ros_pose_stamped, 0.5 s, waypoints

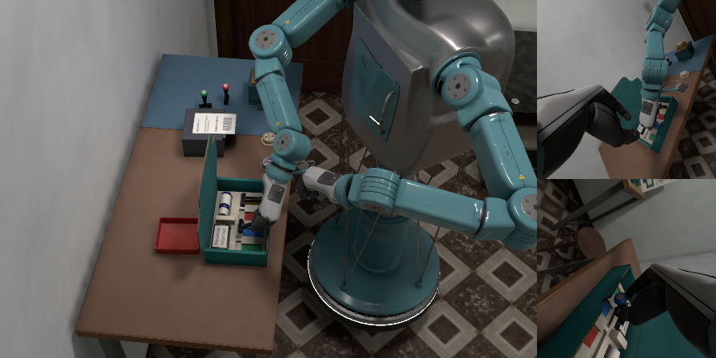R 502 137 907, 44 -22 -87, 45 89 0, 3, tips 16 32 124, 16 55 125, 7 45 63. L 418 255 1103, 14 -22 -97, -49 83 -26, 11, tips 15 -28 124, 15 -66 126, 6 -44 74. Base. Camera 834 1005 2213, -25 -58 -77, -92 39 0
right_pose: {position: {x: 0.5016, y: 0.1368, z: 0.9068}, orientation: {x: 0.224, y: 0.942, z: -0.058, w: 0.245}}
right_gripper: {position: 0.0032}
right_thumb: {thumb_x: 0.0156, thumb_y: 0.0319, thumb_z: 0.1240}
right_index: {index_x: 0.0162, index_y: 0.0553, index_z: 0.1251}
right_middle: {middle_x: 0.0067, middle_y: 0.0448, middle_z: 0.0628}
left_pose: {position: {x: 0.4181, y: 0.2550, z: 1.1029}, orientation: {x: -0.261, y: 0.956, z: -0.126, w: 0.037}}
left_gripper: {position: 0.0112}
left_thumb: {thumb_x: 0.0150, thumb_y: -0.0284, thumb_z: 0.1245}
left_index: {index_x: 0.0151, index_y: -0.0657, index_z: 0.1259}
left_middle: {middle_x: 0.0061, middle_y: -0.0435, middle_z: 0.0740}
base: {forward: 0.0000, left: 0.0000, turn_left: 0.000}

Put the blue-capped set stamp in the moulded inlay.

right_pose: {position: {x: 0.5068, y: 0.1311, z: 0.8868}, orientation: {x: 0.211, y: 0.951, z: -0.089, w: 0.207}}
right_gripper: {position: 0.0000}
right_thumb: {thumb_x: 0.0165, thumb_y: 0.0436, thumb_z: 0.1207}
right_index: {index_x: 0.0181, index_y: 0.0438, index_z: 0.1209}
right_middle: {middle_x: 0.0067, middle_y: 0.0448, middle_z: 0.0626}
left_pose: {position: {x: 0.4182, y: 0.2549, z: 1.1028}, orientation: {x: -0.261, y: 0.956, z: -0.126, w: 0.037}}
left_gripper: {position: 0.0105}
left_thumb: {thumb_x: 0.0148, thumb_y: -0.0286, thumb_z: 0.1244}
left_index: {index_x: 0.0149, index_y: -0.0655, index_z: 0.1259}
left_middle: {middle_x: 0.0060, middle_y: -0.0437, middle_z: 0.0741}
base: {forward: 0.0000, left: 0.0001, turn_left: 0.000}
